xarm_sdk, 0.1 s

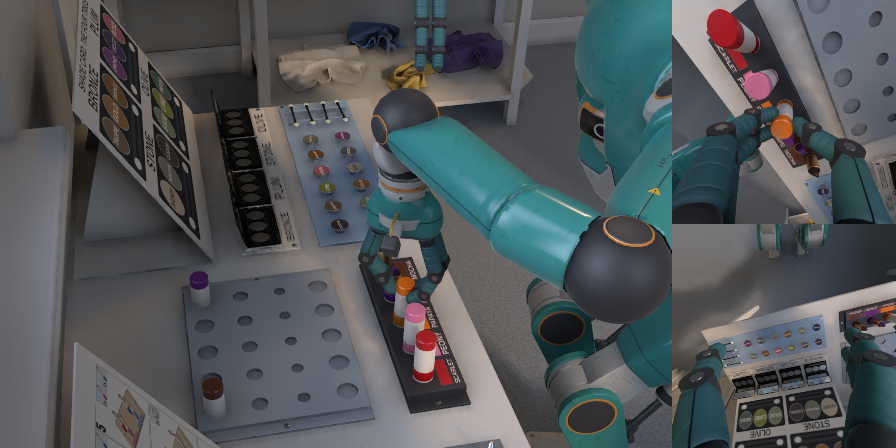R 385 -49 256, 0 0 -100, 0 100 0, 126, tips 0 -75 146, 12 74 147, -12 74 147. L 425 271 71, -4 1 -100, 94 -33 -4, 13, tips 0 16 145, 12 -13 146, -12 -15 146. Camera 518 1133 816, -1 -80 -60, -100 1 0
right.set_servo_cartesian([384.8, -48.6, 255.6, 180.0, 0.0, 179.9])
right.set_gripper_position(850)
right.move_thumb(0.0, -74.9, 145.6)
right.move_index(11.5, 73.6, 146.7)
right.move_middle(-11.5, 73.6, 146.7)
left.set_servo_cartesian([425.3, 270.7, 71.0, -177.5, 0.1, 70.6])
left.set_gripper_position(87)
left.move_thumb(0.0, 15.9, 145.0)
left.move_index(11.5, -13.5, 146.4)
left.move_middle(-11.5, -14.8, 146.2)

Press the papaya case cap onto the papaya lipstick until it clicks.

right.set_servo_cartesian([384.7, -48.5, 255.6, 180.0, 0.0, 179.9])
left.set_servo_cartesian([425.3, 270.7, 64.0, -177.4, 0.1, 70.6])
left.set_gripper_position(1)
left.move_thumb(0.0, -10.6, 130.1)
left.move_index(11.5, 8.7, 136.5)
left.move_middle(-11.5, 7.7, 135.4)
